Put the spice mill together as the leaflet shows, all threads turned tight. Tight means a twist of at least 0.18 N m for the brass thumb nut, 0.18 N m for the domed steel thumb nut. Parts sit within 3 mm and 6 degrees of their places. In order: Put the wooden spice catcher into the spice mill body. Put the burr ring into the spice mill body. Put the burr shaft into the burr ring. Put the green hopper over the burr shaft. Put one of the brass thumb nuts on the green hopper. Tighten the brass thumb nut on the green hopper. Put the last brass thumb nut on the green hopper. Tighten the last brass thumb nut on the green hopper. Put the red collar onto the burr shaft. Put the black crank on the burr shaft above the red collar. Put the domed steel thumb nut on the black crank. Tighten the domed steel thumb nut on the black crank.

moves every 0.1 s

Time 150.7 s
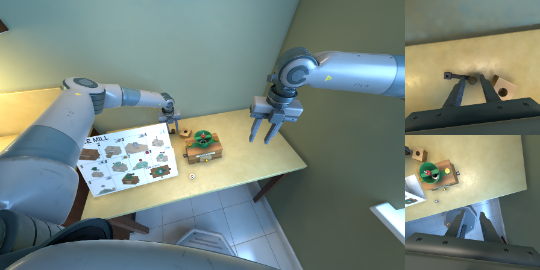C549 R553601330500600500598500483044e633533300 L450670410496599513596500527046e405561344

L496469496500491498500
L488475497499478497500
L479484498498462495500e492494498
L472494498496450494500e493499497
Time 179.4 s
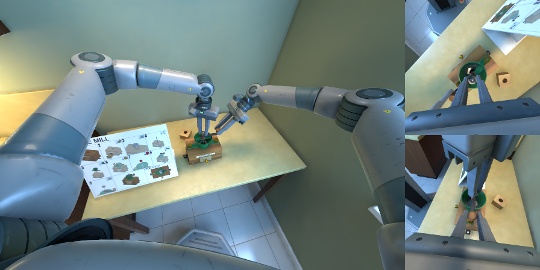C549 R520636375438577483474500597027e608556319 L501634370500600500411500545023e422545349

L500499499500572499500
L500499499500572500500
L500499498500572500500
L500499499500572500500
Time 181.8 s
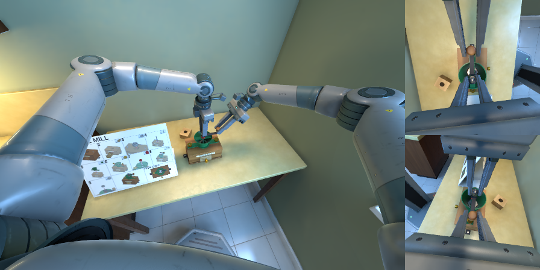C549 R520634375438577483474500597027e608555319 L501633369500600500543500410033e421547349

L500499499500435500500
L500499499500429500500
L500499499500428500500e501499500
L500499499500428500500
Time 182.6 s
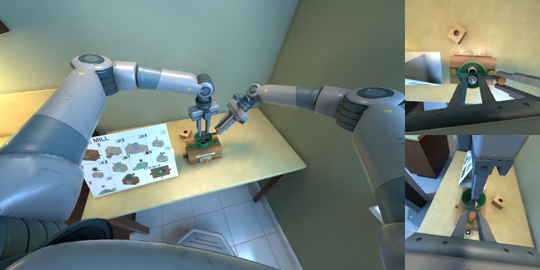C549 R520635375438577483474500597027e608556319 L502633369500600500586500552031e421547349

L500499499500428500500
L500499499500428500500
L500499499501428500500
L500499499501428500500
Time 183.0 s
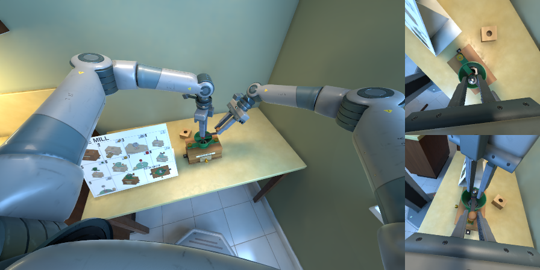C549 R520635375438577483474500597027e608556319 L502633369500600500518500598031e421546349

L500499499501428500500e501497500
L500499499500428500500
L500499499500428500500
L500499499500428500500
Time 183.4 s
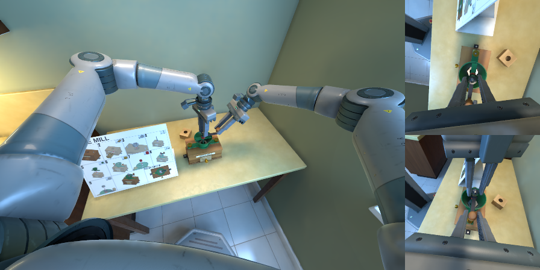C549 R520635375438577483474500597027e608556319 L502633370500600500438500579031e422545349

L500499499501428500500
L500499499501428500500e501498500
L500499498501428500500
L500499498500428500500
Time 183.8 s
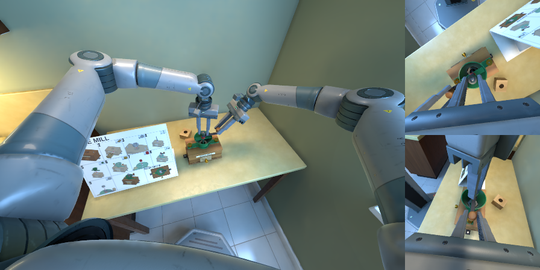C549 R520635375438577483474500597027e608556319 L502633369500600500400500506031e422544349

L499499498500428500500e501498500
L499499499500428500500
L499499500500428500500
L500499499500432500500
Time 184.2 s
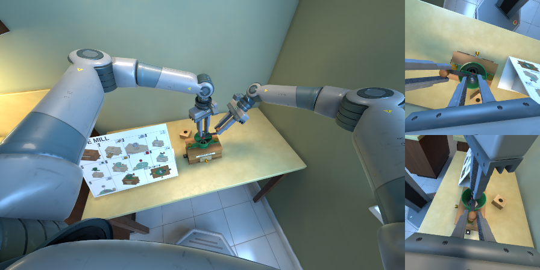C549 R520635375438577483474500597027e608556319 L501633370500600500429500429031e422544349

L500499499500452500500
L500499499500474500500
hold
hold
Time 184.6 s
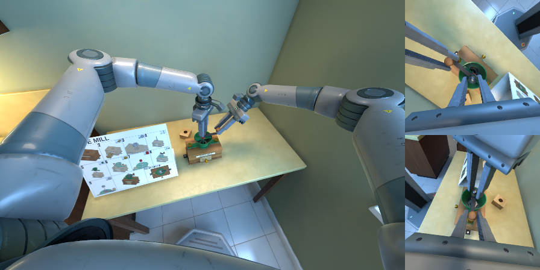C549 R520635375438577483474500597027e608556319 L501633370500600500456500410031e422543349

hold
L500499498
L500499498500513500469e502498500
L500499498500535500500
L500499499500556500500
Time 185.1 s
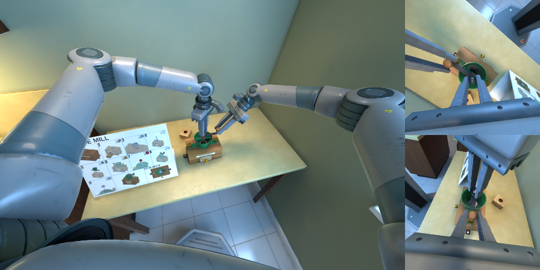C549 R520635375438577483474500597027e608556319 L502633369500600500444500417023e422542349

L500499499500568500500
L500499499500571500500
L500499499500572499500e499503500
L500499499500572499500
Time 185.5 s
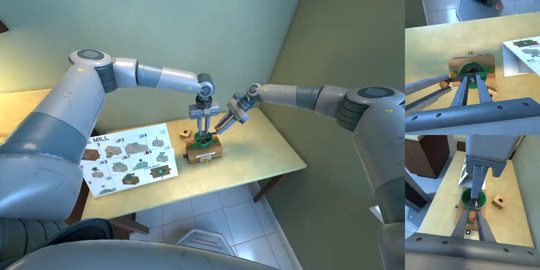C549 R520634374438577483474500597027e608555319 L502633369499600500401499483023e422544349

L500499499500572499500
L500499499501572500500
L500499499501572500500
L500499499500572500500e499503500
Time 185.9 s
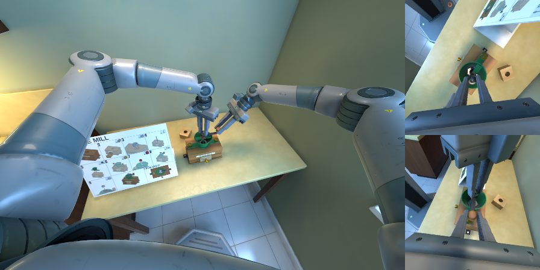C549 R520634375438577483474500597027e608555319 L501633369500600500422499563023e422545349

L500499499500572500500
L500499499500572500500
L500499498500573500500
L500499499500572500500e500502500
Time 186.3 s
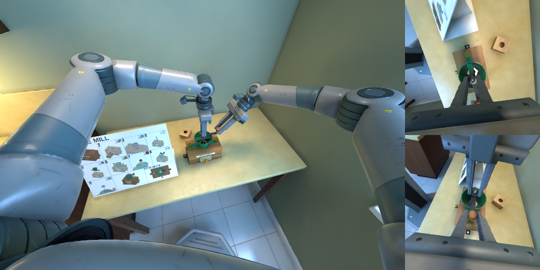C549 R520635375438577483474500597027e608556319 L501633370499600501495499600023e421546349

L500499499499572500500
L500499499499572500500
L500499498500572500500
L500499498500572500500
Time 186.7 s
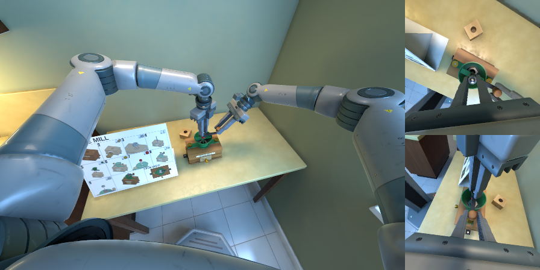C549 R520635375438577483474500597027e608556319 L501633370500600500572500570023e421546349

L500499498500572500500e500501500
L500499499500572500500
L500499499500572500500
L500499499500572500500
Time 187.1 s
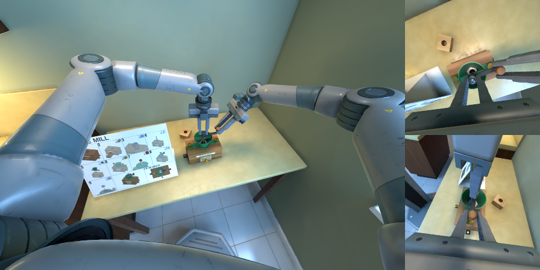C549 R520634375438577483474500597027e608556319 L501633370500600501600500493023e421547349

L500499499500572500500
L500499499500572500500e503503501
L500499499500572500500
L500499499500560500500
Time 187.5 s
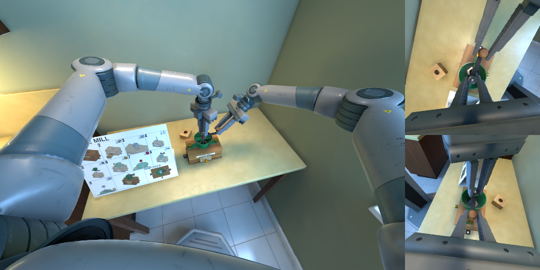C549 R520636375438577483474500597027e608556319 L501635370500600500561500420023e421549349

L500499498500537500500
L500499498500516500500
hold
L500499498500501500500
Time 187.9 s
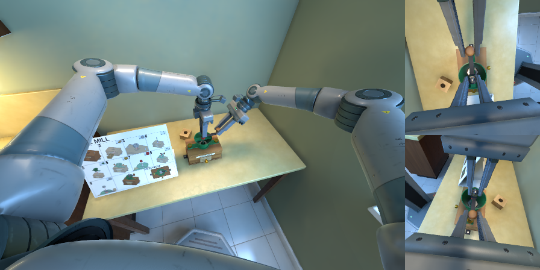C549 R520636375438577483474500597027e608557319 L501635370500600500532500405023e421549349

hold
L500499499500496500510
L500499499500477500508
L500499499500454500500
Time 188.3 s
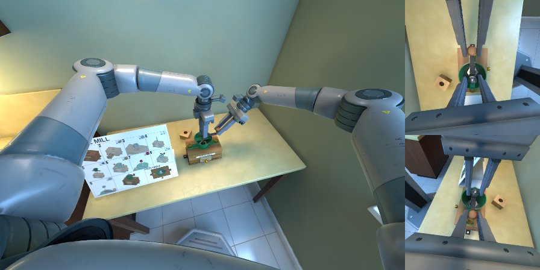C549 R520636375438577483474500597027e608557319 L501635370500600500544500410031e421549349

L500499499500437500500
L500499499500430500500
L500499499500428500500e501499500
L500499498500428500500
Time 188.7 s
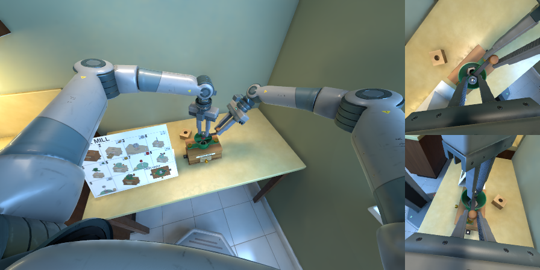C549 R520636375438577483474500597027e608556319 L502635370500600500595500470031e421549349

L500499498500428500500
L500498498500428500500
L500498499501428500500
L499499499501428500500
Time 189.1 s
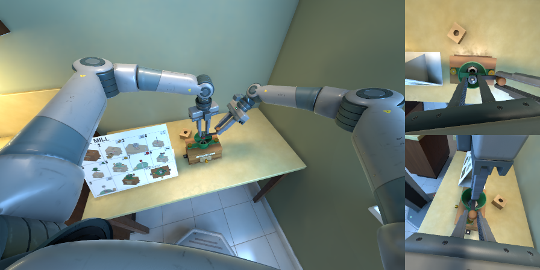C549 R520635375438577483474500597027e608556319 L502634369500600500586500552031e421549349

L499499499500428500500e501499500
L500499499500428500500
L500499499500428500500
L501499499501428500500
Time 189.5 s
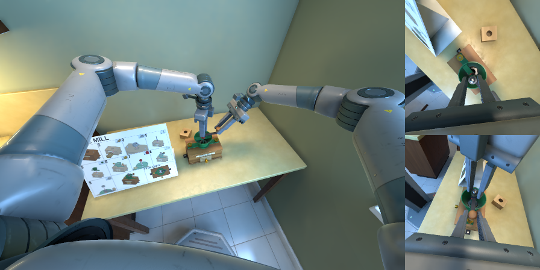C549 R520635375438577483474500597027e608556319 L502633369500600500518500598031e421547349

L500499499501428500500
L500499499500428500500
L499499499500428499500e501500501
L500499499500428499500
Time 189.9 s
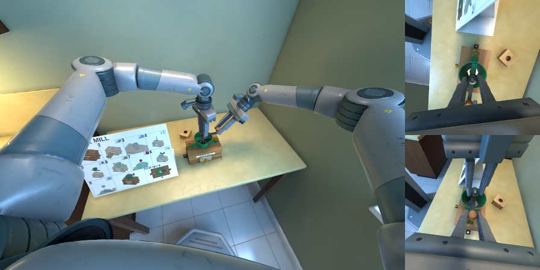C549 R520636375438577483474500597027e608557319 L501634369500600500438500579031e421549349

L500499499501428500500
L500500498500428500500
L500500498500428500500e503501500
L500499499500428500500
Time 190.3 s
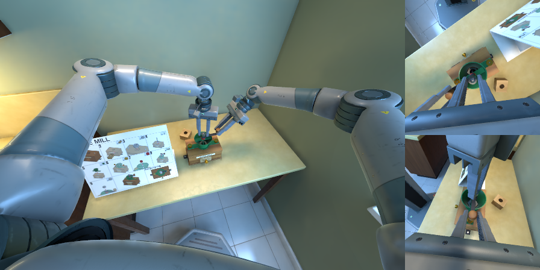C549 R520636375438577483474500597027e608556319 L502635369500600500400500506031e421548349

L499499499500428500500
L500497499500428500500
L499499498500428500500
L500499498500432500500
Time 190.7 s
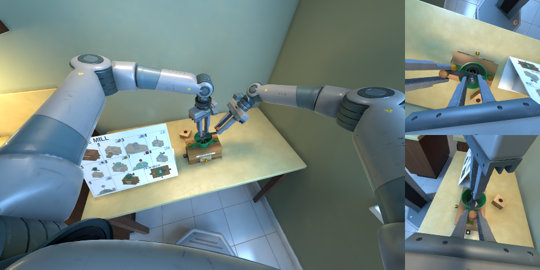C549 R520635375438577483474500597027e608556319 L501633369500600500429500429031e421547349

L500499499500452500500
L500499499500474500500
hold
hold
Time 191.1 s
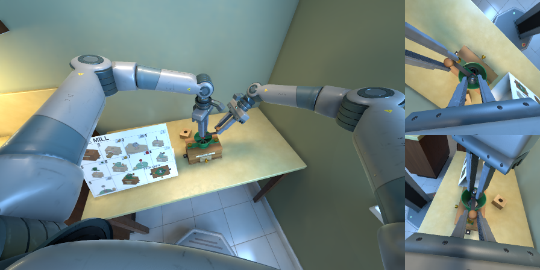C549 R520635375438577483474500597027e608556319 L502633369500600500456500410031e421547349

hold
hold
L500499499500524500469
L500499499500547500500
L500499499500566500500
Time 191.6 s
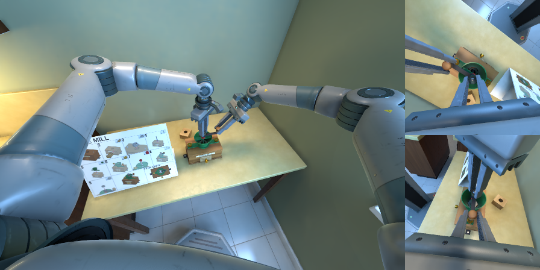C549 R520635375438577483474500597027e608556319 L501633369500600500437500422024e421547349

L500499499500571500500
L500499499500572500500e504502501
L500499499501572500500
L500499499501572500500
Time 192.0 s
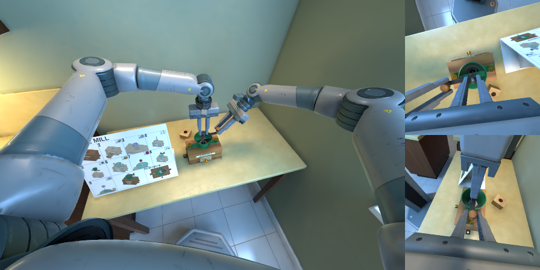C549 R520635375438577483474500597027e608556319 L501634369500600500400500494024e421548349

L500499499500572500500
L500499499500572500500
L500499499500572500500e501500500
L500499499500572500500
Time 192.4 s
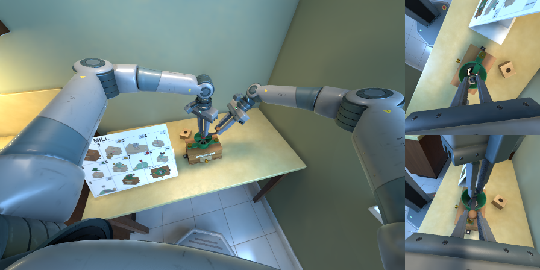C549 R520635375438577483474500597027e608556319 L502634370500600500429500571023e421549349

L500499499500572500500
L500499499500572500500
L500499499500572500500
L500499499500572500500e500501500
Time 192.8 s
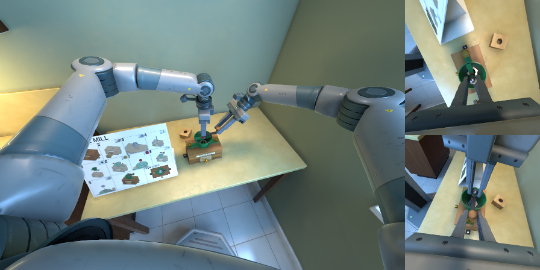C549 R520634375438577483474500597027e608555319 L502633370500600500506500600023e421548349

L500499499500572500500
L500499499500572500500
L500499499500572500500
L500499498500573500500
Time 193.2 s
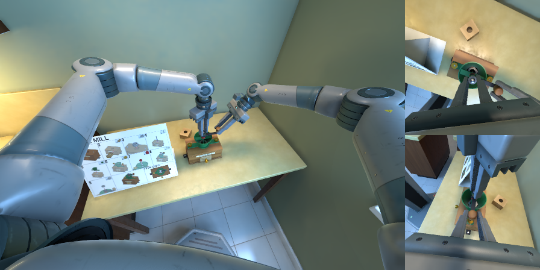C549 R520634374438577483474501597028e608556319 L501633370500600500578500562023e421549349

L500499498500574500500e500502500
L500499498500574500500
L500499499500573500500
L500499499500573500500e501500500
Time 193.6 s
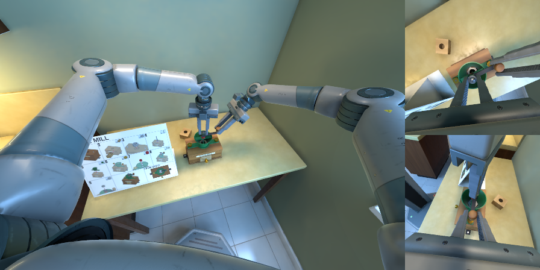C549 R520635375438577483474500597027e608556319 L502633370500600500598500482024e421549349

L500499499500573500500
L500499499500573500500
L500499498500569500500
L501499498500549500500
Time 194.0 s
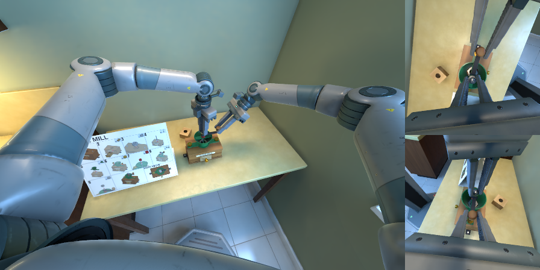C549 R520633374438577483474500597027e608555319 L501632370500600500552500415023e420548349

hold
L501499498500509500500
hold
hold
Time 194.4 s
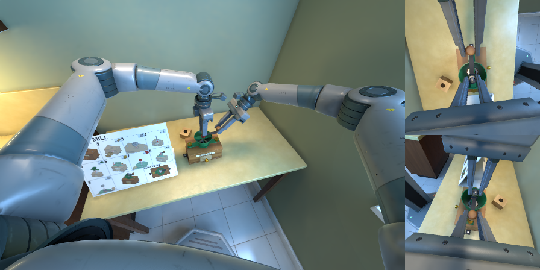C549 R520633374438577483474500597027e608555319 L501632370500600500532500405023e420548349

hold
L501499498500479500510
L501499498500457500508
L500499499500439500500
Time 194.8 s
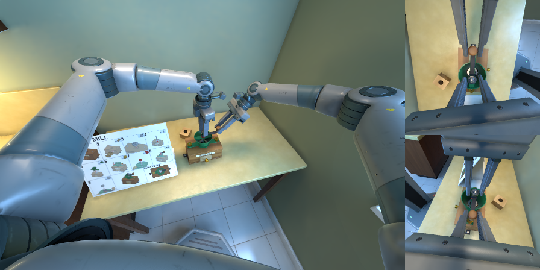C549 R520633375438577483474500597027e608555319 L502632369500600500549500413032e420549349

L500500499500434500500
L499500499500433500500e501499500
L500500499500433500500
L500499499500433500500
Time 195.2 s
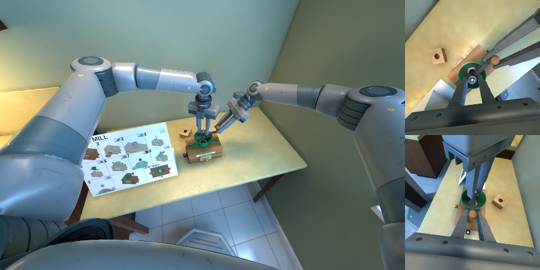C549 R520633375438577483474500597027e608554319 L501631369500600500596500473031e420548349

L500498499500434500500
L500498499500434500500
L499499499500433500500
L500499499500433500500
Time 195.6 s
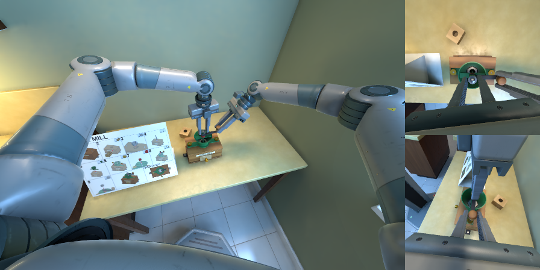C549 R520632375438577483474500597027e608554319 L502631370500600500587500549031e420547349

L500499499500437500500e502499501
L500499499501455500500
L500499499501476500500
hold
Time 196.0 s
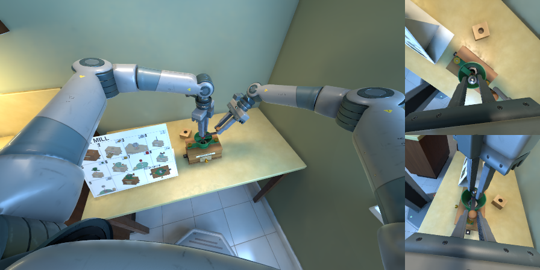C549 R520635375438577483474500597027e608556319 L501634370500600500546500589031e420549349

hold
hold
L500499498500523500469
L500499498500545500500
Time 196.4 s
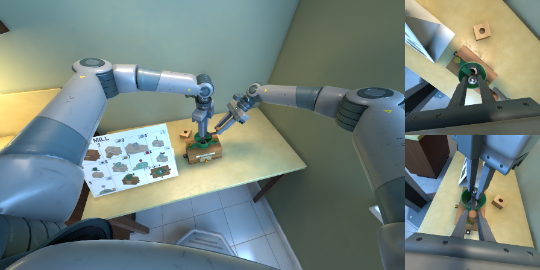C549 R520635375438577483474500597027e608556319 L502634370500600500549500587031e420549349

L500499498500563500500
L500499498500568500500
L500499498500570500500
L500499498500567500500e504501501
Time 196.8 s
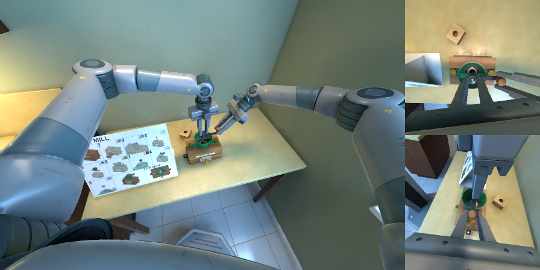C549 R520635374438577483474501597028e608556319 L502634370500600500595500531025e420550349

L500499498500549500500
hold
L500499500500509500500
hold
